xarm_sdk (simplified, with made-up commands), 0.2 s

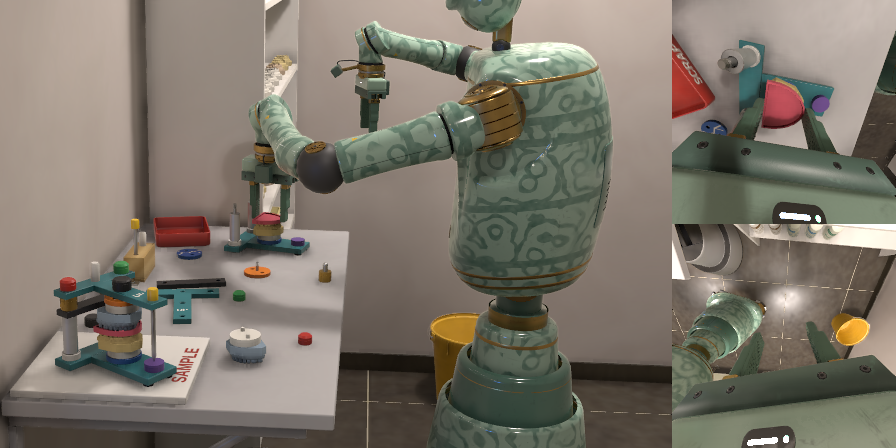R 413 -355 1047, 0 1 -100, 48 -88 -1, 60. L 528 92 925, 0 0 -100, -100 9 0, 54. Base. Camera -66 2020 1486, 22 -94 -28, -97 -24 3
right.set_servo_cartesian([413.0, -354.6, 1047.1, -179.3, -0.4, 28.9])
right.set_gripper_position(462)
left.set_servo_cartesian([528.2, 92.0, 925.2, 179.9, -0.1, -95.4])
left.set_gripper_position(414)
base.move(0.0, 0.0, 0.0)

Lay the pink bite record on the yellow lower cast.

right.set_servo_cartesian([413.1, -354.7, 1047.0, -179.3, -0.4, 28.9])
left.set_servo_cartesian([528.2, 92.8, 924.7, 179.8, -0.1, -95.4])
left.set_gripper_position(515)
base.move(0.0, 0.1, 0.0)
